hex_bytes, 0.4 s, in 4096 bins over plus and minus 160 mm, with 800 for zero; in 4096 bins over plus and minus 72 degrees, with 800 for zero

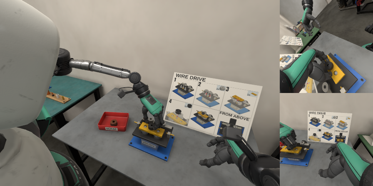R 212 388 257, -43 83 36, 62 -2 78, 43, tips 15 7 124, 15 86 126, 6 44 74, -10 41 66, -21 39 60. L 46 432 434, 1 100 1, -74 0 67, 35, tips 15 -22 124, 24 -73 125, 6 -72 126, -10 -40 66, -21 -39 59. Base. Camera 569, -1 52 85, 100 2 0

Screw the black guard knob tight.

8008008008008008008EB8008008008008008008008008008008008008008008008178058037F88074A4A40800800800800800800800800800800800800800800800800800800
